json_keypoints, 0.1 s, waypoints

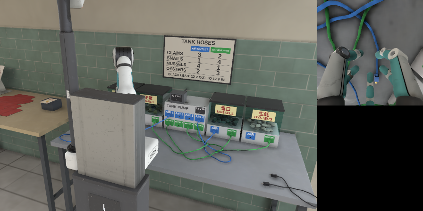R 554 293 34, 6 -1 -100, 73 -68 5, 55, tips 0 -39 148, 33 -11 147, 19 27 147, -20 27 147, -36 -12 147. Base. Camera -838 -469 751, 88 32 -34, 35 -94 2
{"arm": {"points": [546.5, 294.3, 154.2, 526.6, 318.7, 32.5, 581.4, 268.1, 36.3], "thumb": [0.0, -39.4, 147.6], "index": [32.7, -10.8, 146.5], "middle": [19.5, 26.9, 146.7], "ring": [-19.6, 27.0, 146.6], "little": [-35.6, -11.8, 147.0]}, "base": [0.0, 0.0, 0.000]}

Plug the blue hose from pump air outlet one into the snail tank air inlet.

{"arm": {"points": [557.0, 283.8, 166.2, 538.8, 307.1, 44.3, 593.1, 258.7, 48.7], "thumb": [0.0, -34.5, 146.6], "index": [32.5, -10.3, 147.1], "middle": [19.5, 27.1, 146.7], "ring": [-19.5, 27.2, 146.6], "little": [-33.3, -11.2, 147.1]}, "base": [0.1, 0.0, 0.000]}
